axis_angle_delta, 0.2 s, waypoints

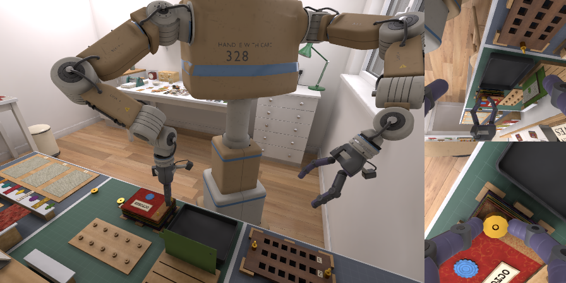R 206 -330 63, 0 0 -100, 99 -11 0, 22, tips 0 -19 146, 0 19 147. L 413 35 196, -21 -53 -82, 93 -37 0, 95, tips 0 56 146, 0 -55 147. Base. Camera 735 -343 560, -84 26 -48, 29 96 1

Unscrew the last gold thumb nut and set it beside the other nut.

right position: 0.0 0.0 0.1; rotation: -0.01 0.03 1.00 17.2; gripper: 0.6; thumb: 0.0 0.2 0.0; index: 0.0 -0.6 -0.2
left position: 0.0 0.0 0.0; gripper: 9.4; thumb: 0.0 0.0 0.0; index: 0.0 0.0 0.0
base: 0.0 0.0 0.0
